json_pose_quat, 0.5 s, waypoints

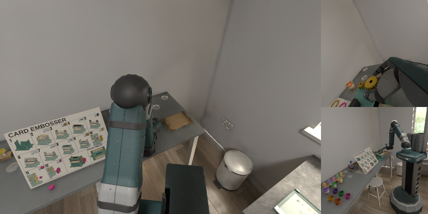R 73 -524 1019, 55 -75 -36, -80 -60 1, 31, tips 15 15 124, 15 79 125, 6 44 74. Base. Head -84 40. Camera -52 88 1643, 7 -77 -64, -100 -10 0
{"arm": {"position": [0.073, -0.524, 1.019], "rotation": [0.257, 0.738, -0.369, 0.503], "gripper": 0.031, "thumb": [0.015, 0.015, 0.124], "index": [0.015, 0.079, 0.125], "middle": [0.006, 0.044, 0.074]}, "base": [0.000, 0.000, 0.000], "head": [-1.475, 0.693]}

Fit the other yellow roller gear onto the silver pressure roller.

{"arm": {"position": [0.073, -0.525, 1.019], "rotation": [0.257, 0.739, -0.370, 0.501], "gripper": 0.024, "thumb": [0.015, 0.020, 0.124], "index": [0.015, 0.073, 0.125]}}
